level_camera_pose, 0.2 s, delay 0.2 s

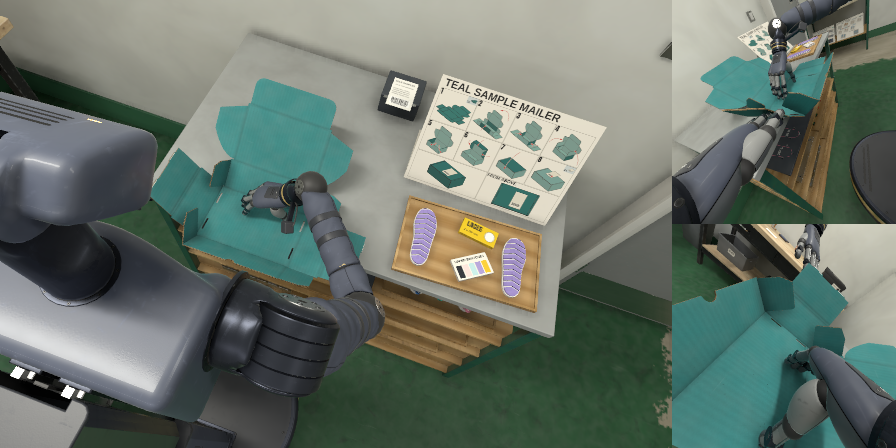R -86 1021 542, -2 100 2, -95 -3 30, 96, tips 15 -10 122, 21 106 124, 4 106 126, -13 107 122, -28 104 102. L -430 970 507, 17 97 -16, -92 10 -38, 29, tips 55 -104 74, 26 -143 98, 4 -154 101, -18 -142 101, -39 -120 89. Base. Camera 1856, 8 88 46, 100 -10 0
R479755386498600502405497530096t500500500i500500500m500500500r500500500l500500500 L392742377517597484408510462029t500500500i500500500m500500500r500500500l500500500 B500500500

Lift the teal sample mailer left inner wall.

R479758385499600500404499529087t501503501m502493501r500499500 L409736383521596480402519489030i500499498m500501500r500497496l499497496
